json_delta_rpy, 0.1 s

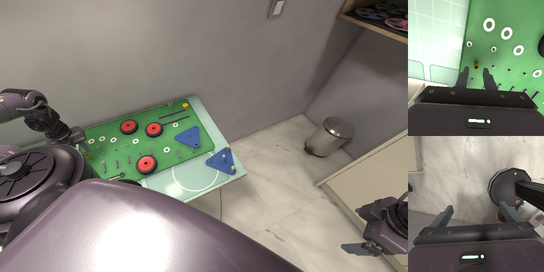R 365 -289 972, 0 0 -100, -97 25 0, 110. L 158 665 871, 0 0 -100, 90 -44 0, 33. Base. Head 30 54. Camera 116 38 1471, 51 29 -81, 50 -87 0

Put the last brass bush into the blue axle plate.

{}
